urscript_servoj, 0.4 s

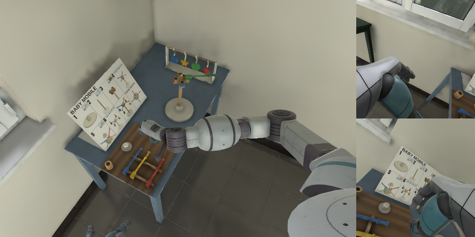R joints 56 39 -60 108 5 -71 63, 739 -123 191, 28 -6 -96, 96 0 28, 23, tips 21 37 153, 34 79 154, 9 80 155. L joints 3 29 -1 135 13 -73 90, 547 262 223, 43 -54 -72, -63 -75 19, 119, tips 21 14 152, 30 -130 154, 6 -130 154. Torso joints 528. Base. Camera 248 224 1251, 36 -41 -84, -73 -68 2
servoj([0.9735, 0.6734, -1.0489, 1.8878, 0.0882, -1.2376, 1.0963]) # right
rq_move(207) # right
set_thumb([0.021, 0.037, 0.153]) # right
set_index([0.034, 0.079, 0.154]) # right
set_middle([0.009, 0.080, 0.155]) # right
servoj([0.0525, 0.5112, -0.0125, 2.3509, 0.2319, -1.2770, 1.5718]) # left
rq_move(0) # left
set_thumb([0.021, 0.014, 0.152]) # left
set_index([0.030, -0.130, 0.154]) # left
set_middle([0.006, -0.130, 0.154]) # left
set_torso([0.528])
set_base([0.000, 0.000, 0.0000])

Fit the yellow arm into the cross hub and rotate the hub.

servoj([1.0520, 0.5222, -1.1396, 1.7517, 0.2740, -1.3043, 0.9125]) # right
set_middle([0.009, 0.079, 0.155]) # right
servoj([0.0505, 0.5114, -0.0118, 2.3500, 0.2338, -1.2748, 1.5715]) # left
set_thumb([0.021, 0.013, 0.152]) # left
set_base([0.000, 0.000, 0.0001])
